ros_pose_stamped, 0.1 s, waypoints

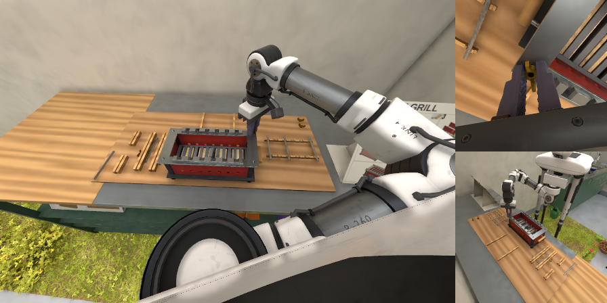R 590 -212 151, 0 0 -100, -45 90 0, 13. Base. Head -16 53. Camera 242 -21 536, 58 -17 -80, -28 -96 0
pose: {position: {x: 0.5897, y: -0.2122, z: 0.1508}, orientation: {x: 0.229, y: -0.973, z: 0.000, w: 0.001}}
gripper: {position: 0.0130}
base: {forward: 0.0000, left: 0.0000, turn_left: 0.000}
head: {pan: -0.280, tilt: 0.921}

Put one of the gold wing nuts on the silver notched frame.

pose: {position: {x: 0.5896, y: -0.2123, z: 0.1458}, orientation: {x: 0.136, y: -0.991, z: -0.003, w: -0.002}}
gripper: {position: 0.0003}
base: {forward: 0.0001, left: 0.0001, turn_left: 0.000}
head: {pan: -0.262, tilt: 0.911}
